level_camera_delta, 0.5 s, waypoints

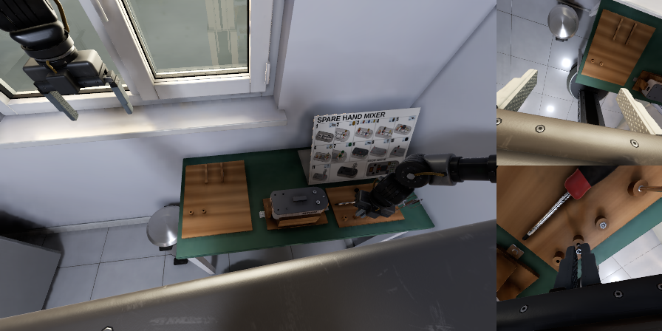R 423 744 272, 0 100 0, 93 0 -38, 7. L -334 319 358, 0 100 0, 98 0 18, 110. Base. Camera 801, 0 84 55, 100 0 0

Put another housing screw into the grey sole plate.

R489393502500489500493 L500500500 B500500500
